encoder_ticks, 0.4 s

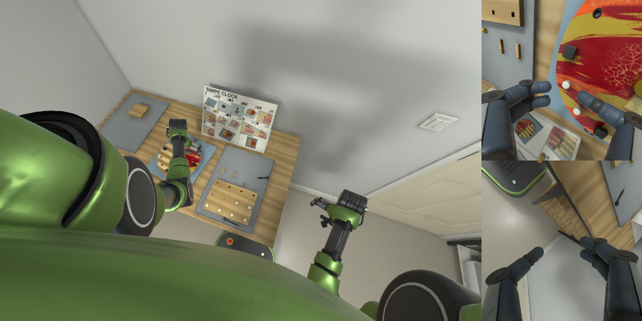R joints 11 -14 110 -14 -102 -69, 385 -252 978, 24 35 -91, 52 74 42, 56, tips 0 -37 145, 12 36 147, -12 36 147. L joints 31 14 71 -14 -78 -114, 483 435 928, 4 -42 -91, -8 90 -42, 35, tips 0 30 131, 12 -22 131, -12 -23 131. Torso joints 842. Base. Camera 93 23 1828, 43 16 -89, 34 -94 0
2177,1890,3300,1890,888,1267,56,0,-37,145,12,36,147,-12,36,147,2404,2210,2852,1890,1157,748,35,0,30,131,12,-22,131,-12,-23,131,842,0,0,2048

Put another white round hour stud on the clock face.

2178,1890,3301,1891,889,1266,56,0,-37,145,12,36,147,-12,36,147,2323,2061,3090,1871,1058,807,29,0,23,130,12,-23,131,-12,-22,131,842,0,0,2048
